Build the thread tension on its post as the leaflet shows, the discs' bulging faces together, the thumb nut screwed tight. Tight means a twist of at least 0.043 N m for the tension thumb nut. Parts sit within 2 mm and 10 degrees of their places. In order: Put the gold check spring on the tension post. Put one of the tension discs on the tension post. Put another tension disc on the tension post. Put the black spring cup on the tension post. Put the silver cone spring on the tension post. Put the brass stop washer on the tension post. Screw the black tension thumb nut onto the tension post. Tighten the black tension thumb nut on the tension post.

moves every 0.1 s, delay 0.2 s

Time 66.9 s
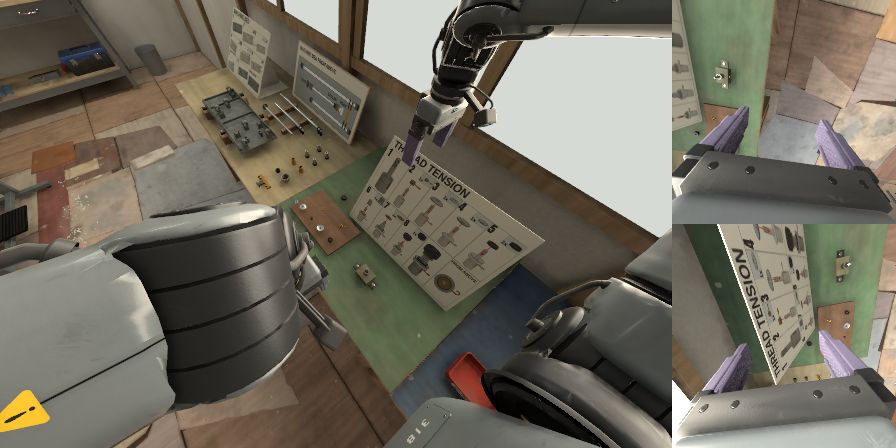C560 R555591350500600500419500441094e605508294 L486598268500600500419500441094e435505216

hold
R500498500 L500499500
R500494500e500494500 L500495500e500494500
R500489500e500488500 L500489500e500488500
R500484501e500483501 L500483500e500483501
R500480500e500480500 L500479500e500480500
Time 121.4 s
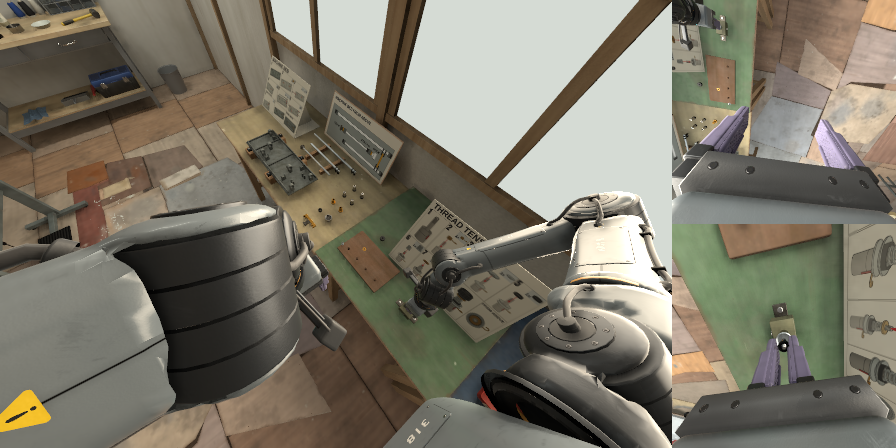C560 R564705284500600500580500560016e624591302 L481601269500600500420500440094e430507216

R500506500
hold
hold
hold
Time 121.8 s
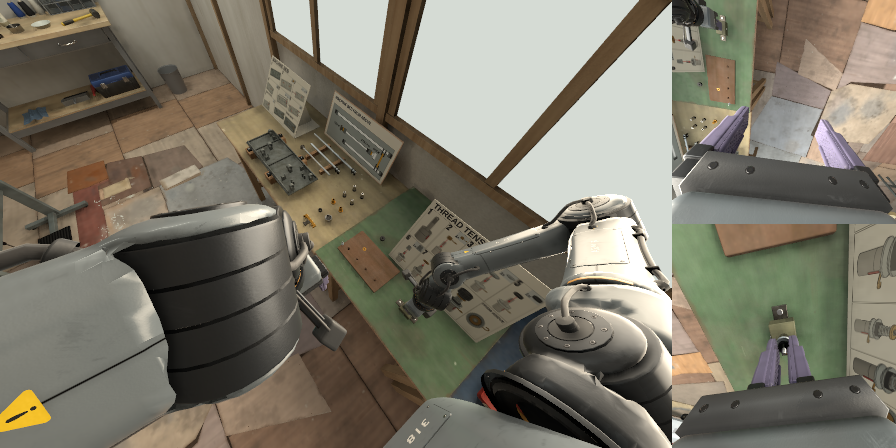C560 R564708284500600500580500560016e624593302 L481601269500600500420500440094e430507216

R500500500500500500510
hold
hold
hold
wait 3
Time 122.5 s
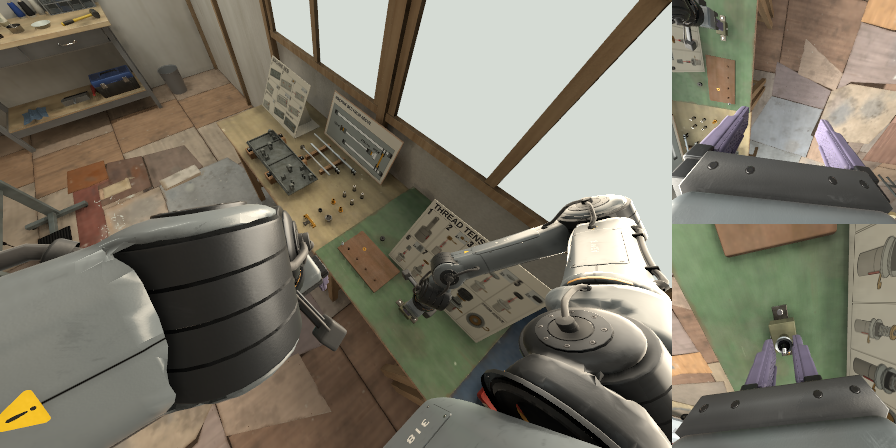C560 R564708284500600500580500560026e624593302 L481601269500600500420500440094e430507216

hold
R500495500
R500489501500500500497
R496481505
R491477511
R481482522
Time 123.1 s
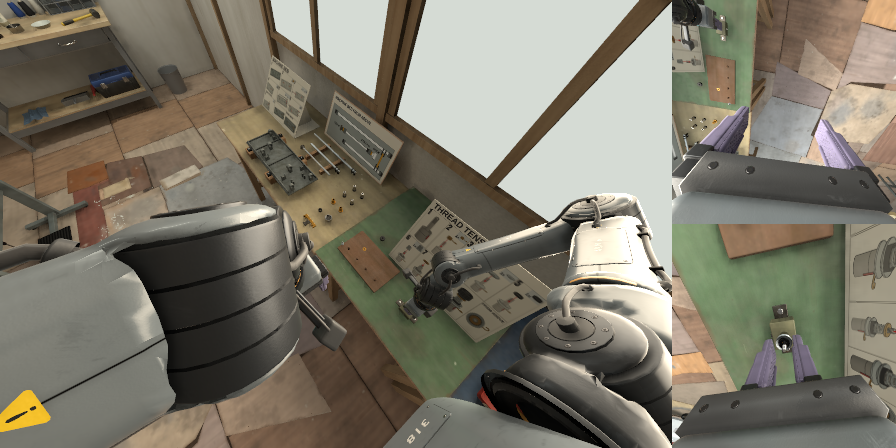C560 R563704285500600500580500560026e624591303 L481601269500600500420500440094e430507216

R471491533e480511515
R466497539
R465499540
R466500539
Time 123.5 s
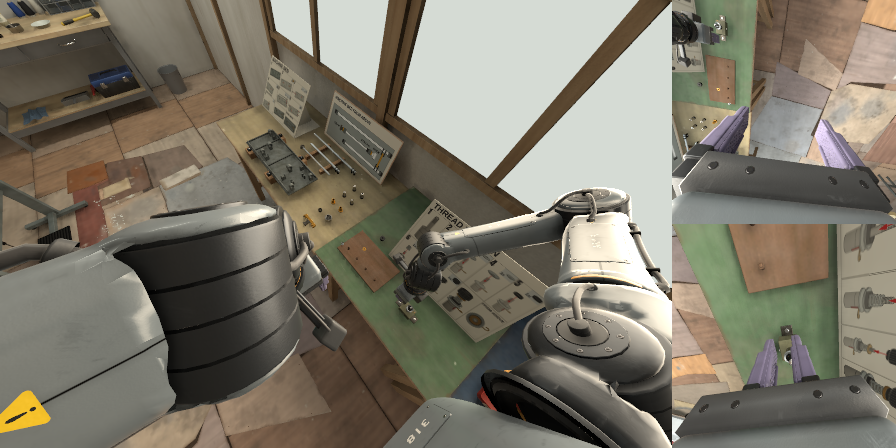C560 R554698296500600500580500560023e620592306 L481601269500600500420500440094e430507216

R465500539
R465500540
R466500539
R466500539
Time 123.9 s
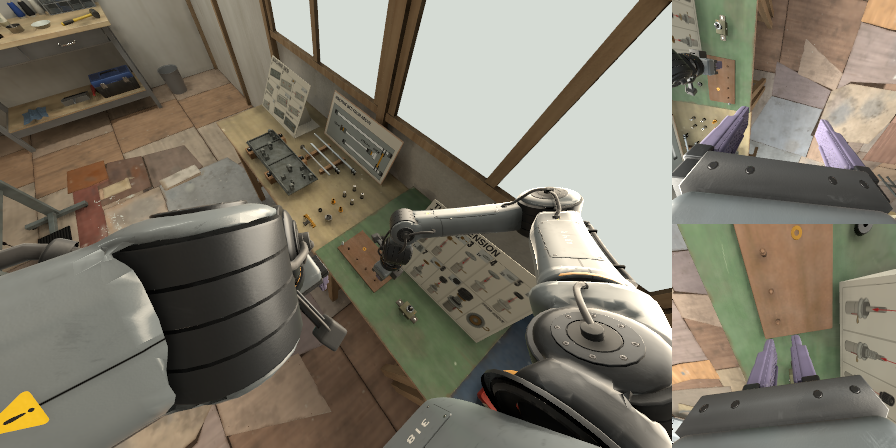C560 R537698316500600500580500560023e604601314 L481601269500600500420500440094e430507216

R466500540
R466500540
R466501539
R467504537
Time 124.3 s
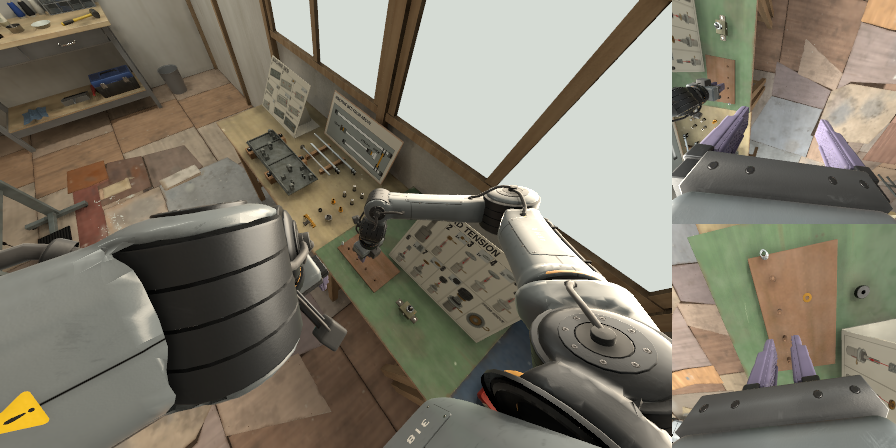C560 R523698331500600500580500560023e593604318 L481601269500600500420500440094e430507216

R470508535
R476514529
R482519521
R489521512
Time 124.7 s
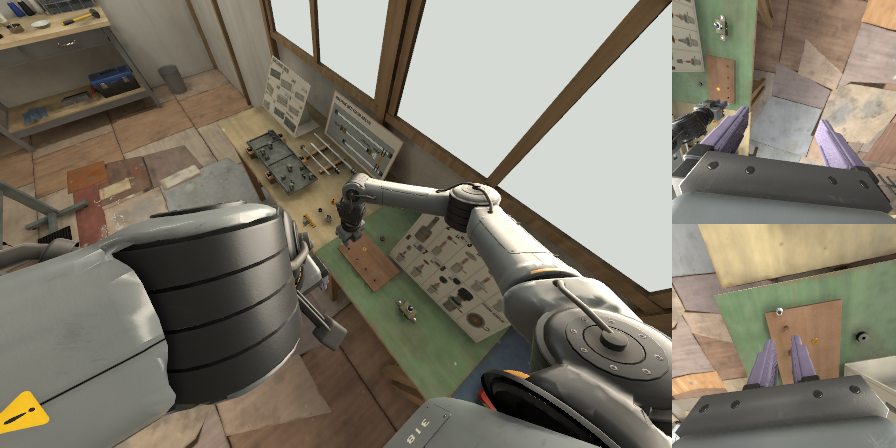C560 R510701347500600500580500560023e575606321 L481601269500600500420500440094e430507216

R496520505
R500515501
R500509501
R500504501
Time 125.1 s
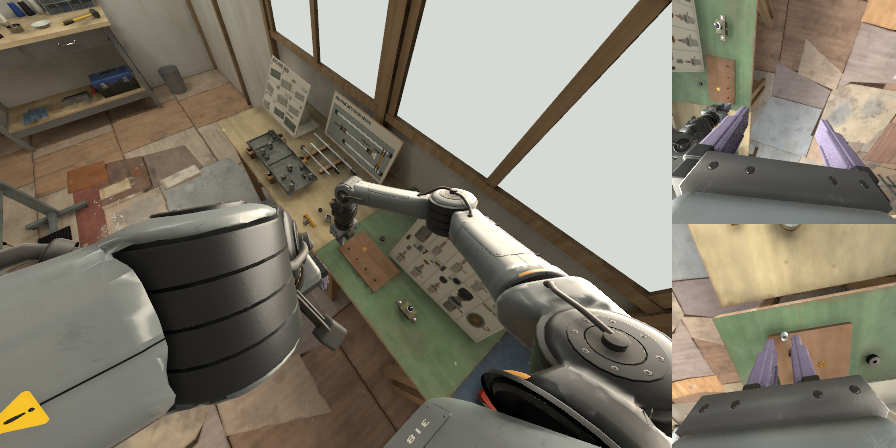C560 R506710351500600500580500560023e564609320 L481601269500600500420500440094e430507216

hold
hold
R500500500
hold
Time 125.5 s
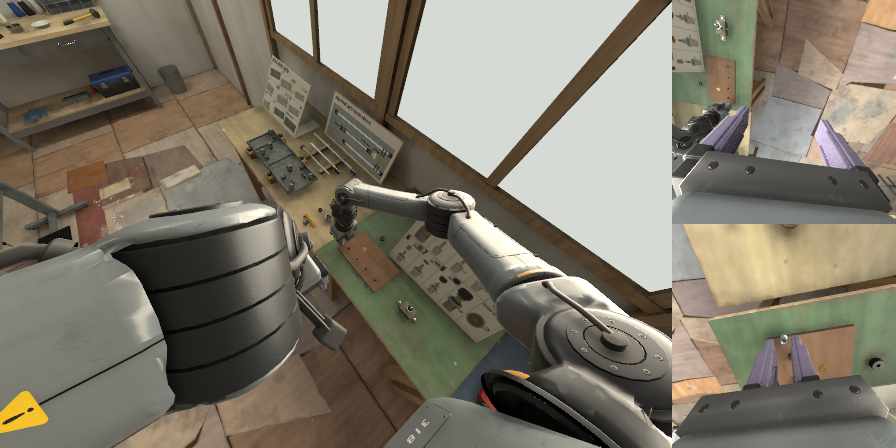C560 R506711352500600500580500560023e564610319 L481601269500600500420500440094e430507216

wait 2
R500504500500500500494
R500508500
R500511499
R500511499
R499509499500501500500
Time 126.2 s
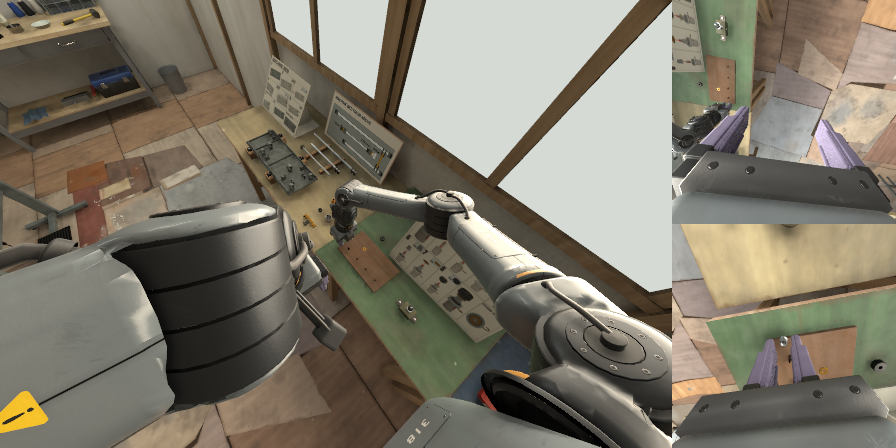C560 R506713352500600500580500560023e563611319 L481601269500600500420500440094e430507216

R500506500
hold
hold
R500500500500500500492
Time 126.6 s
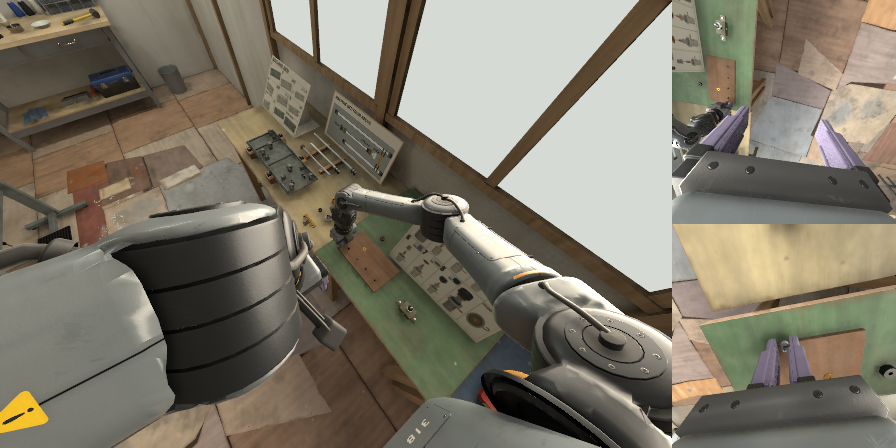C560 R505717351500600500580500559017e561613318 L481601269500600500420500440094e430507216

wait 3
R500500500500500500497
hold
hold
R500495500
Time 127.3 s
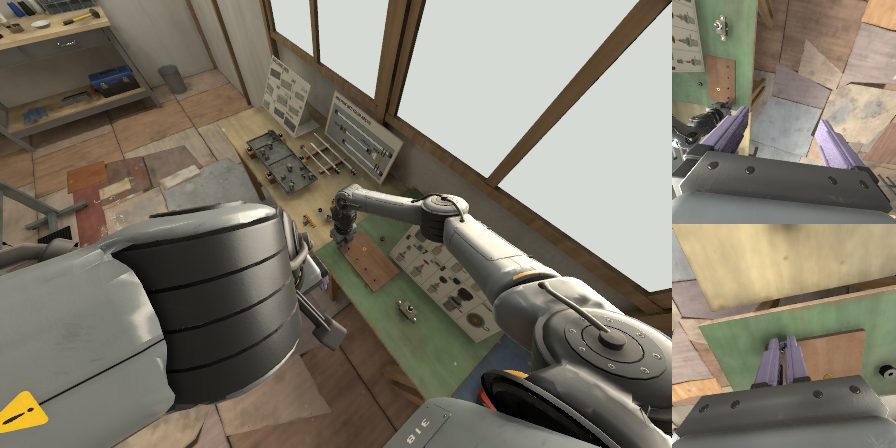C560 R506717351500600500580500559011e561613318 L481601269500600500420500440094e430507216

R500489500
R502479499
R504471495
R512466486
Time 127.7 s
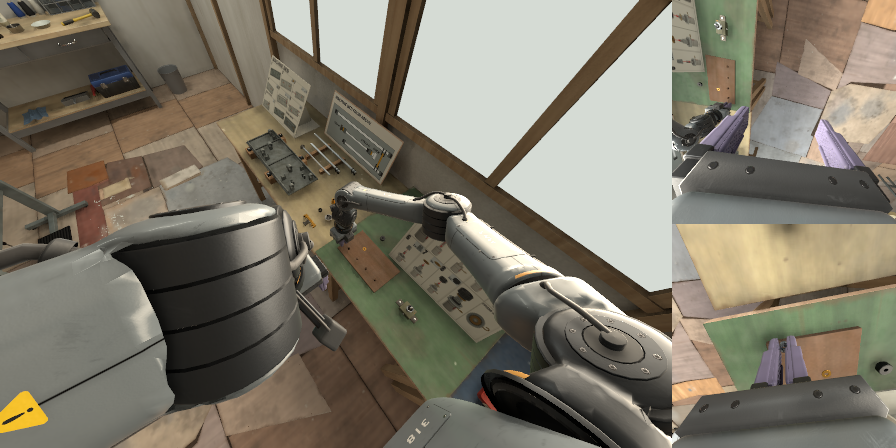C560 R506712351500600500580500559011e564611319 L481601269500600500420500440094e430507216

R521468477
R529478468e541488500
R532487463
R534495460
